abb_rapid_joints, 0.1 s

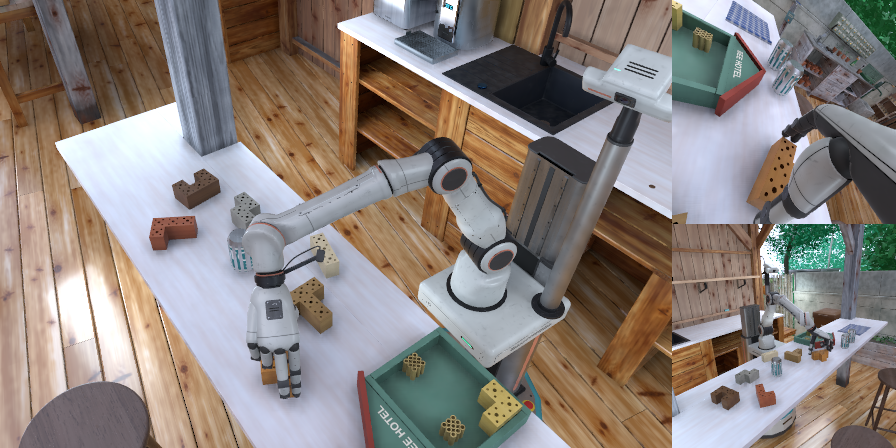R joints 13 25 83 16 82 -115, 669 -6 61, 0 0 -100, 43 90 0, 134, tips 21 -11 176, 34 144 178, 9 146 178, -14 57 94, -30 55 84. Torso joints 514. Base. Camera 968 629 1133, -41 -61 -69, -84 55 1
MoveAbsJ [13.5,24.6,83.0,15.9,81.6,-114.8], vmax, fine, tool0;
g_MoveTo 134.3;
Set_thumb [21.4,-10.7,176.3];
Set_index [33.6,144.3,178.5];
Set_middle [9.0,145.5,178.0];
Set_ring [-13.7,56.9,93.8];
Set_little [-29.8,55.1,84.3];
Set_torso [513.9];
Set_base [0.0,0.0,0.0];

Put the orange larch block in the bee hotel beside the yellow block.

MoveAbsJ [13.5,24.5,83.4,16.1,81.2,-115.0], vmax, fine, tool0;
g_MoveTo 134.7;
Set_thumb [21.3,-11.1,176.2];
Set_index [33.8,145.3,178.2];
Set_middle [9.2,144.9,178.0];
Set_ring [-13.8,57.0,94.4];
Set_little [-29.5,55.1,84.3];
Set_base [0.1,0.1,0.0];
